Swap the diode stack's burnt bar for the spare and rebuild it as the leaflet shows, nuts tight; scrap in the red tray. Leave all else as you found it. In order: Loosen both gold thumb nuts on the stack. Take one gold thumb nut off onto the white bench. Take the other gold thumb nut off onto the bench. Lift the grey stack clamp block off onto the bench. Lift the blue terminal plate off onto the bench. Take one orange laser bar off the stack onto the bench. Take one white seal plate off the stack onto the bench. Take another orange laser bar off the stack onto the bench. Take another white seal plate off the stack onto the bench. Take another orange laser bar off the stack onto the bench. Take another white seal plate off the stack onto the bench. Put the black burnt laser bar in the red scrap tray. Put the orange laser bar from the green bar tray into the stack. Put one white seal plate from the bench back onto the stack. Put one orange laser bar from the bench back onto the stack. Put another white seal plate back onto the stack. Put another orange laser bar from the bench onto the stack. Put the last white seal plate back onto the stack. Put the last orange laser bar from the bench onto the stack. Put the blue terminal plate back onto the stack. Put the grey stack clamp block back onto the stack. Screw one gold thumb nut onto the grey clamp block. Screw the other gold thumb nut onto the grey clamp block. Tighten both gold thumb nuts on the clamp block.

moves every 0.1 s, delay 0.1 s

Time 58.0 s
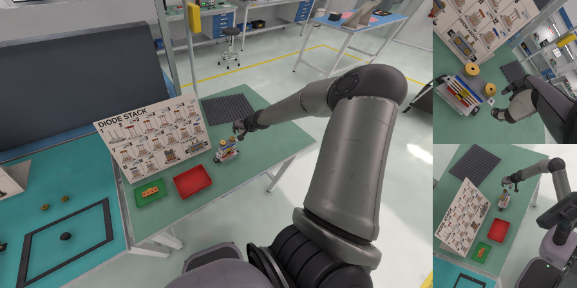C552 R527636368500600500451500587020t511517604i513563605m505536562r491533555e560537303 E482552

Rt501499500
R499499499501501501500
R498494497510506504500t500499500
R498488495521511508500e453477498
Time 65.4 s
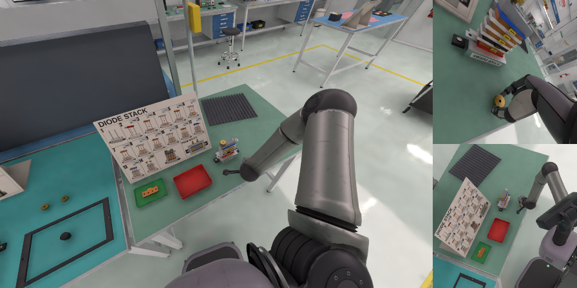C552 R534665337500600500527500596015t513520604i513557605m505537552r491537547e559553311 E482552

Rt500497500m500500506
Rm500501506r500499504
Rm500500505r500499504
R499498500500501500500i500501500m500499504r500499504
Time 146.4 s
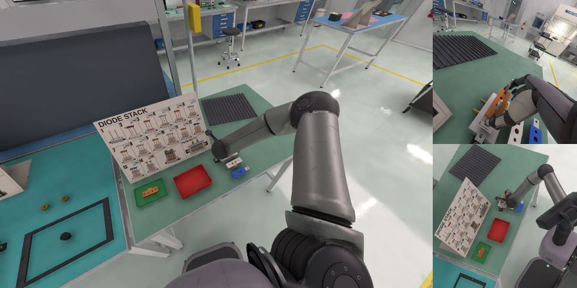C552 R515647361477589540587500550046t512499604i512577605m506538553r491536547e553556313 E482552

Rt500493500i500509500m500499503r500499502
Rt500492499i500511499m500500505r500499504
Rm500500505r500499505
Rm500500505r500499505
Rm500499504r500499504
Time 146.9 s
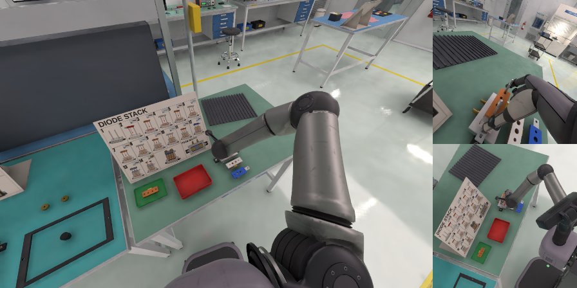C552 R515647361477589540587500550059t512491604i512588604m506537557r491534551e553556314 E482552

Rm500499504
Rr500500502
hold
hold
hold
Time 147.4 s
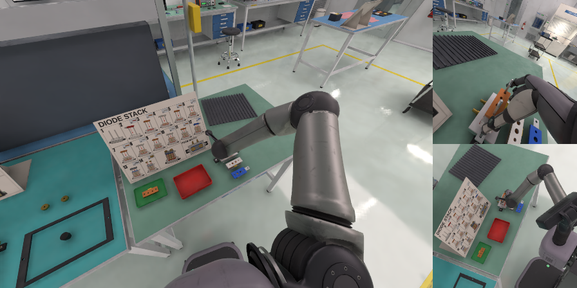C552 R515647361477589540587500550060t512490603i512589604m506536562r491534556e553556314 E482552

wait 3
R499498499
R499496499
R499496499
hold
R499500499
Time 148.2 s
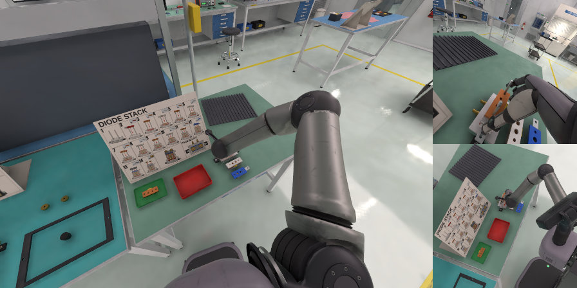C552 R515646361477589540587500550060t512490603i512589604m506536562r491534556e554555313 E482552

R499502499
R499503499
hold
hold
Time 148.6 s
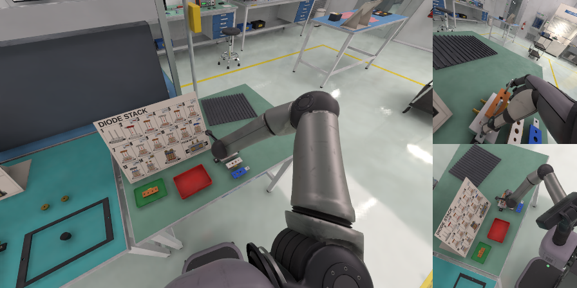C552 R515647361477589540587500550060t512490603i512589604m506536562r491534556e553555314 E482552

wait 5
Rt500504501i500491501
hold
Rt500506501i500492501
Rt500506500i500493500
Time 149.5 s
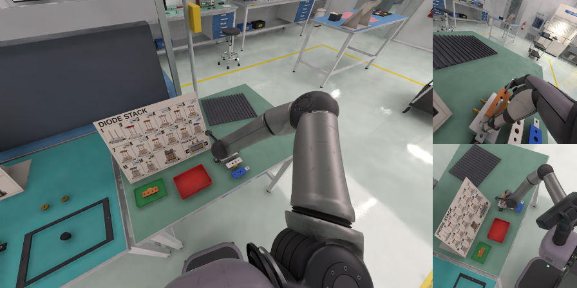C552 R515647361477589540587500550052t512493604i512580605m506536562r491534556e553556314 E482552

Rt500505500i500494500
Rt500504500i500494500
Rt500505500i500500501
Rt500503500
Rt501506501i501491501r500500499
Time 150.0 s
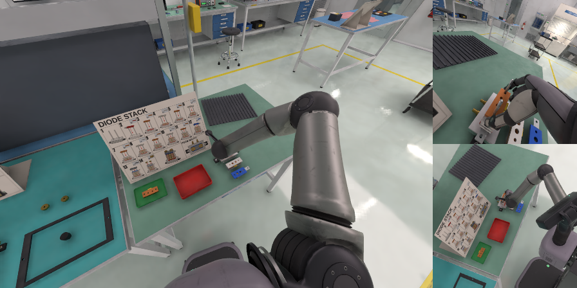C552 R515647361477589540587500550044t512499604i512576605m506536562r491534556e553556314 E482552

Rt500512501i501483499m500500498r500500497
Rt501517500i502478498m500500497
Rt501518500i501480498
Rm500500497r500500498
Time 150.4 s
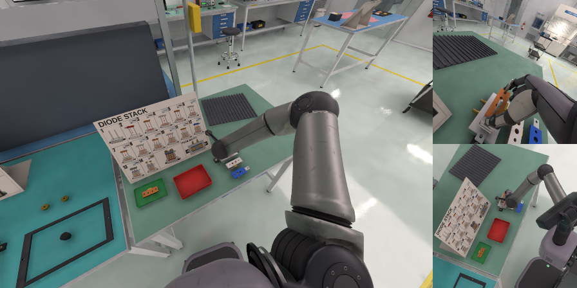C552 R515647361477589540587500550042t512501605i513574606m506536561r491534554e553556314 E482552

Rm500500497r500500498
Rr500500498
Rm500500497r500500498
hold
Rm500500498r500501498
hold
R500499499m500501498r500501498
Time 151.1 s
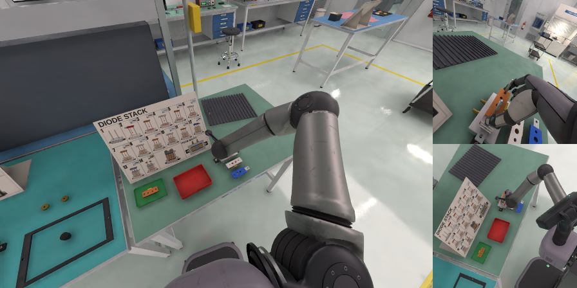C552 R515647361477589540587500550042t513501605i513574605m506537555r491534549e553556314 E482552

R500498499
R500497499
R499495499
R499494499r500501499
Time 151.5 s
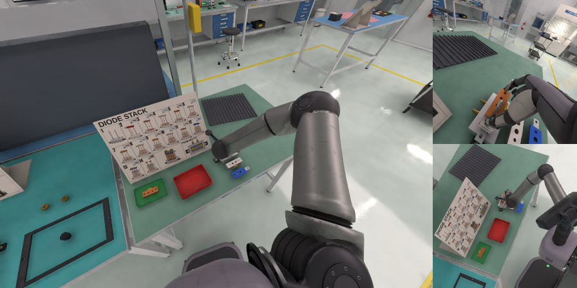C552 R515647361477589540587500550042t513501605i512574605m506538553r491535548e554555313 E482552

R499493499
R499492499
R499491499
R499491499
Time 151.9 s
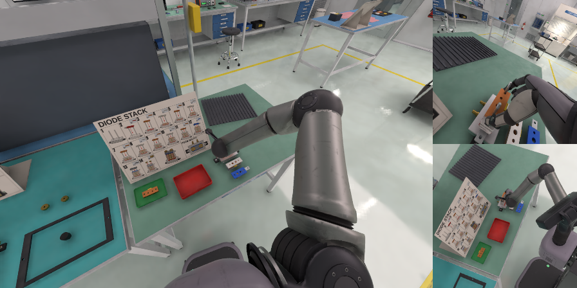C552 R515645361477589540587500550042t513501605i512574605m506538553r491536547e554554313 E482552

R499491499
R499492499
R499492499
R500492499
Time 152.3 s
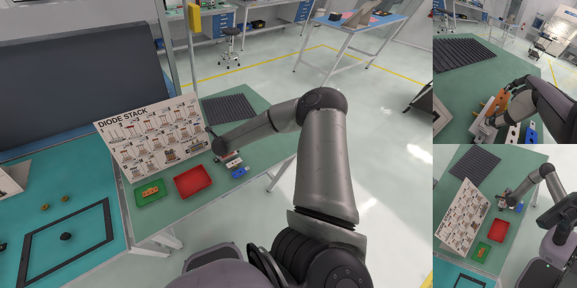C552 R515642361477589540587500550042t513501605i512574605m506538553r491536547e555553312 E482552

R500491499
R500492498
R499492499
R499492499
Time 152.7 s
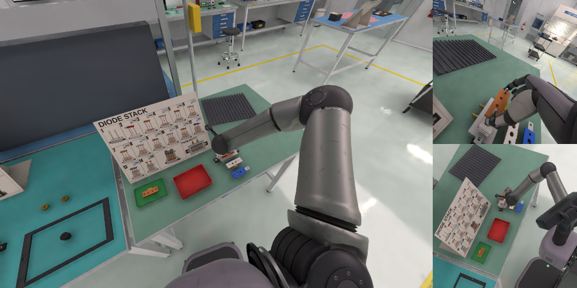C552 R515639361477589540587500550042t513501605i512574605m506538553r491536547e556551311 E482552

R499491499
R499492499
R499492499
R499492499
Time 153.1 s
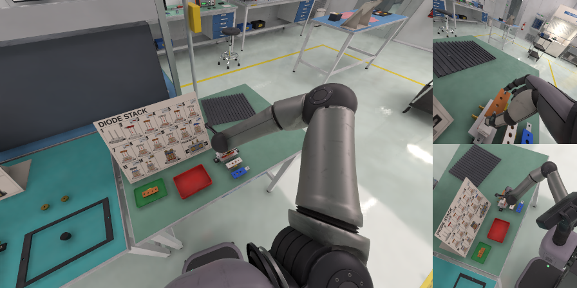C552 R515637361477589540587500550042t513501605i512574605m506538553r491536547e556550311 E482552

R500491499
R500492498
R500492498
R499492499
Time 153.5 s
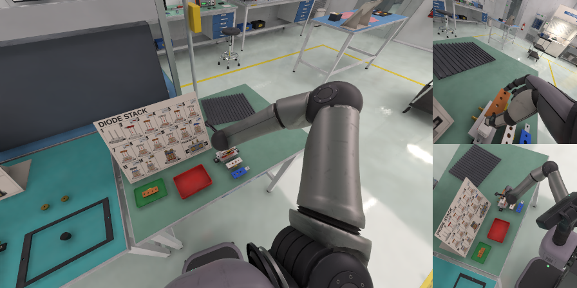C552 R515634361477589540587500550042t513501605i512574605m506538553r491536547e557548310 E482552

R499493499
hold
hold
hold
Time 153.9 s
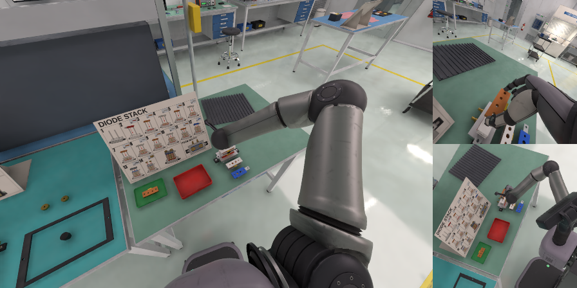C552 R515633361477589540587500550042t513501605i512574605m506538553r491536547e558547309 E482552

R508493499
R519488499
R535488499
R547493499
R554497499e549506475
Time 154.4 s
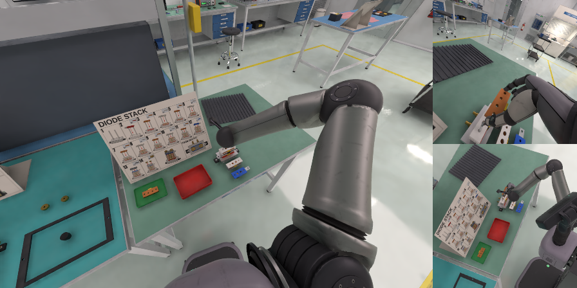C552 R521630361477589540587500550042t513501605i512574605m506538553r491536547e564545306 E482552

R556501499
R551510498
R544521498t500518500
R528535498500501500500
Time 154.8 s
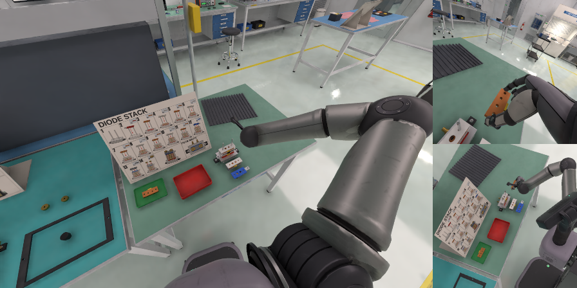C552 R540631361476589540587501550042t513501605i512574605m506538553r491536547e580548297 E482552

R514547499
R504554499
R500555499
R499551498
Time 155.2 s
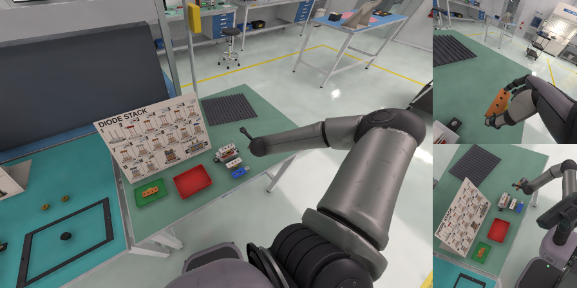C552 R548646361477589540587501549042t512501605i512574605m506538553r491536547e581556300 E482552

R499545498
R499533498
R499522499
R499511499
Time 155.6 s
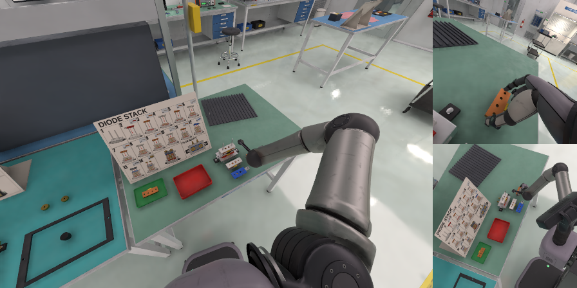C552 R548663360477589540587501549042t512501605i512574605m506538553r491536547e575565306 E482552

hold
hold
hold
Rt500514500i501486499
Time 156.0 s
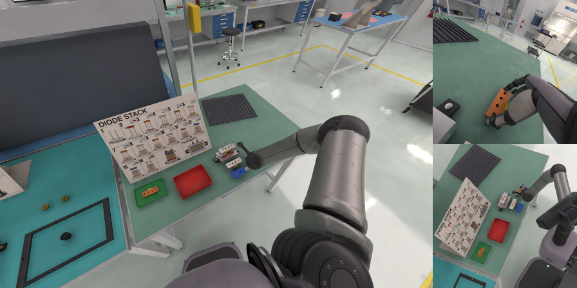C552 R548665360477589540587500549043t512500605i513574605m506538553r491536547e573567308 E482552

Rt500505500i500495500
Rt500499500i500501500
Rt500498500i500502500
Rt500497500i500504500
Rt500497500i500504500
Rt500492499i500515498m500499504r500499504
Ri500516497m500500505r500498505
Rt501495499i501510497m500500505r500498506
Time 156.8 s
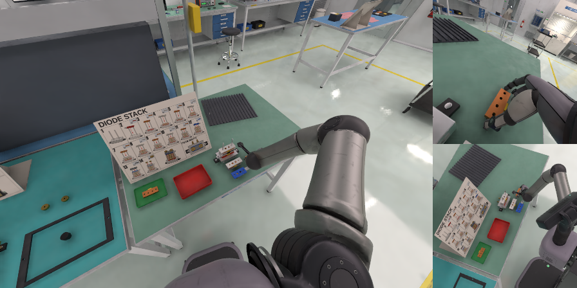C552 R548666360477589540587501549052t512494604i513581605m506537554r491536547e573567308 E482552

Ri500501500m500500505r500499505
Rm500500504
Ri500499500m500500503r500500502
hold
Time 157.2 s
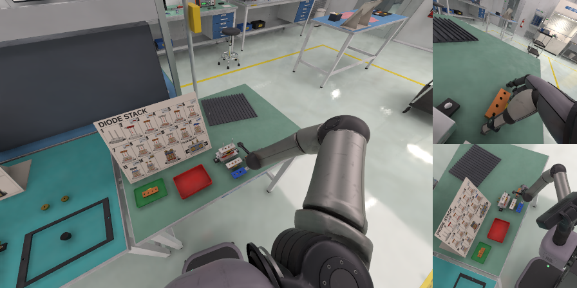C552 R548666360477589540587501549061t513490603i513590604m506537560r491534554e573567308 E482552

Rm500500501r500500501
hold
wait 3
R499497499
R499485499e508494494
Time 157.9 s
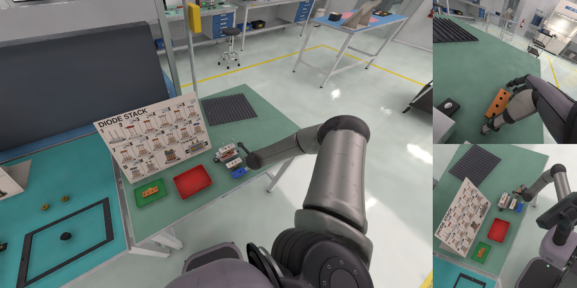C552 R548666360477589540587501549061t513489603i513589604m506537562r491534555e573567308 E482552

R498471499
R489459496
R476455490
R458462484
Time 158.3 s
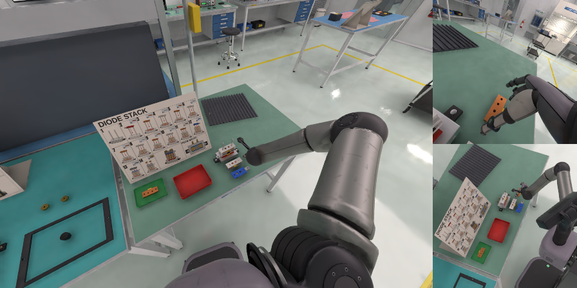C552 R546655360477588540587501549061t513489603i513589603m506537562r491534555e576562305 E482552

R445473480501500499500
R438483485
R439490494
R450496509
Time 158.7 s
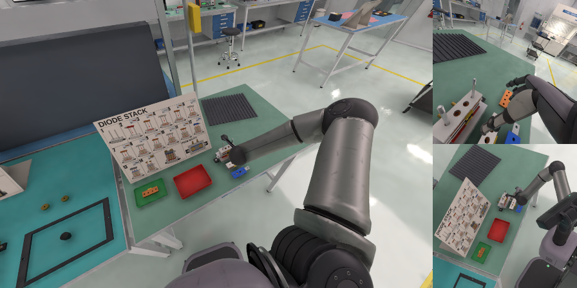C552 R528646354477588541587500549061t513489603i513589603m506537562r491534555e569556308 E482552

R463503520
R478511520e478513510
R489516512
R496513504
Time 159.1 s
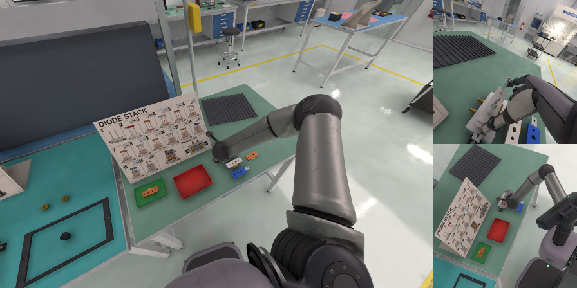C552 R516648360478588541587500549061t513489603i513589603m506537562r491534555e556557313 E482552

hold
hold
R499500499
hold
hold
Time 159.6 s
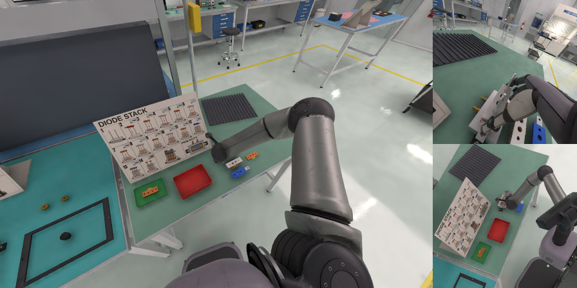C552 R515650361477588541587500549061t513489603i513589603m506537562r491534555e554560314 E482552

hold
Rt500504501i500492502
Rt500505501i500489502
hold
Rt500507502i500495501
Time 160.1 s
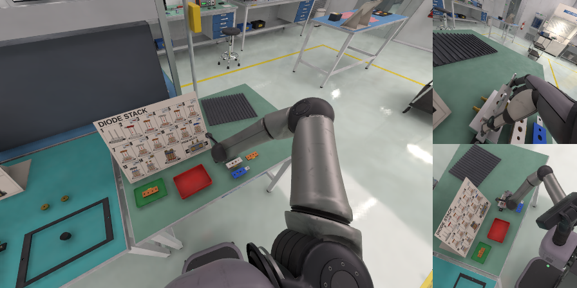C552 R515651361477588541587500549057t513491604i513584605m506537562r491534555e554560314 E482552

Rt500513503i500491502m500500498r500500498
Rt500519503i500486502m500500497
Rt500517503i500484502r500500497
Rm500500497
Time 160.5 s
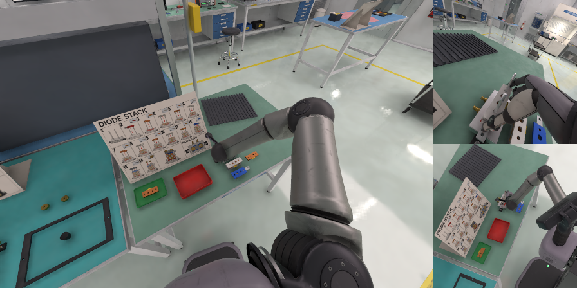C552 R515650361477588541587500549055t513493604i513584605m506537560r491534553e554560315 E482552

Rr500500498
Rm500500497r500500498
hold
Rm500500497r500500498
hold
R500497499t499516502m500500498r500501498
R500495499
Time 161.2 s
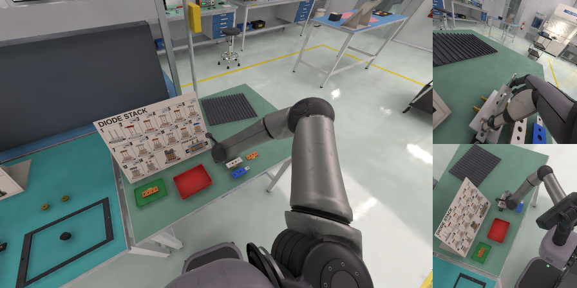C552 R515650361477588541587500549055t513493604i513584605m506537555r491534550e554560314 E482552

R499493500m500501498r500501498
R499492500
R499492499
R500492499
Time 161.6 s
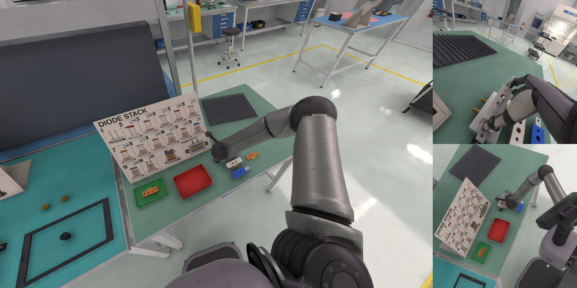C552 R515648361477588541587500549055t512493604i513584605m506538553r491535548e555559314 E482552

R500492499t500515503r500501499
R499492500
R499492499
R499492499
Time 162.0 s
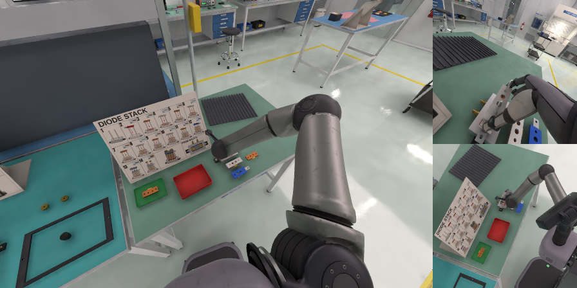C552 R515646361477588541587500549056t512492604i513583605m506538553r491536547e555557313 E482552

R499492499
R499492499
R499492500
R500492500
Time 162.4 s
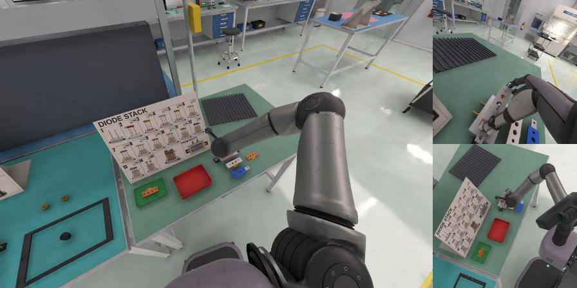C552 R515643361477588541587500549056t512492604i513583605m506538553r491536547e556556313 E482552

R500493499
R500492499
R499492499500500499500
R499492500
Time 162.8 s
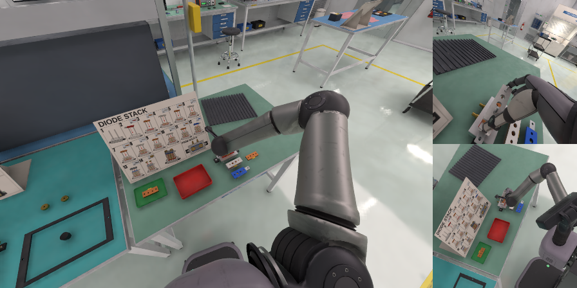C552 R515641361477588541587500549056t512492604i512583605m506538553r491536547e557554312 E482552

R499493500
R500493499
R500492499
R500492499
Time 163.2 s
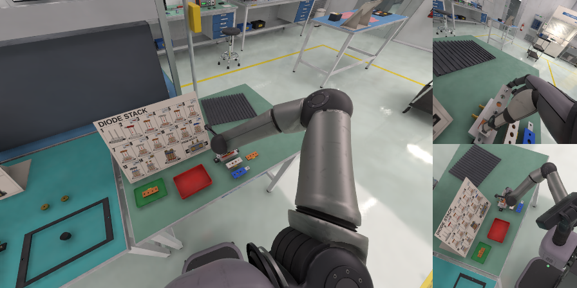C552 R515639361478589541587499549056t512492604i512583605m506538553r491536547e557553312 E482552

R499492500
R499492500
R499492500
R500493499t502516503
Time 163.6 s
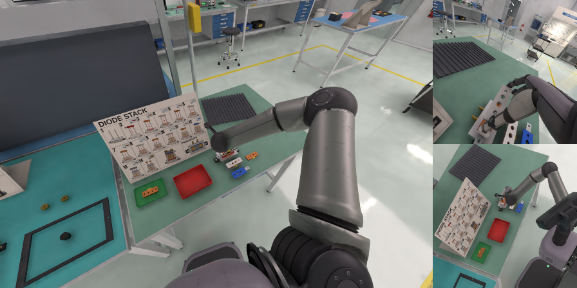C552 R515636361478589541587499549056t512492604i512583605m506538553r491536547e558552311 E482552

R500495499
R500497499
hold
hold
hold
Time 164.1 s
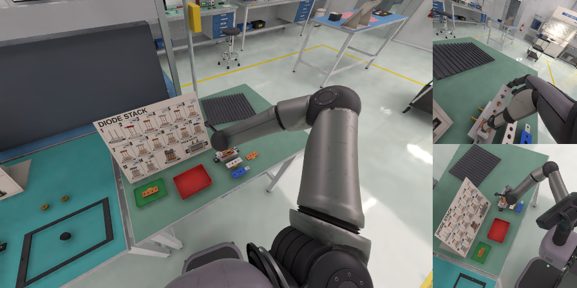C552 R515635361478589541587499549056t513492604i512583605m506538553r491536547e559551310 E482552

hold
R505491495
R513485490t500516503
R528487485
R542496483
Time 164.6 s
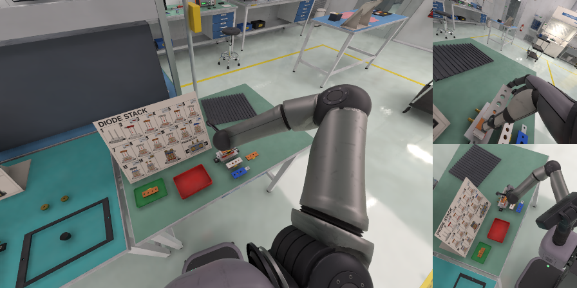C552 R518632359478588541587499549056t513492604i512583605m506538553r491536547e561549309 E482552

R553507491e548509477
R557515502e546516477
R555525510e537521481
R548535511
